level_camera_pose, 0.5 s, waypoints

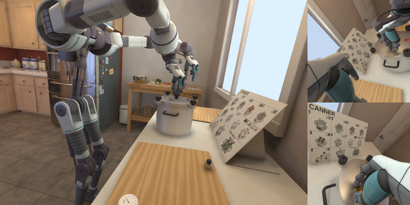R 148 140 898, -3 100 4, 41 5 -91, 12, tips 21 42 153, 34 75 154, 9 74 154. L 275 63 1115, -1 100 0, -45 0 89, 37, tips 21 -19 154, 21 -97 155, 9 -55 93. Base. Camera 1213, 2 24 97, 100 -8 0
R537535475497600504541505409012t500500500i500500500m500500500 L569516529499600500455500589037t500500500i500500500m500500500 B500500500

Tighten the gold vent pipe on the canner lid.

R537536474494600501596506471021t501495500i499504500m500505501 L569516529499600500455500589036
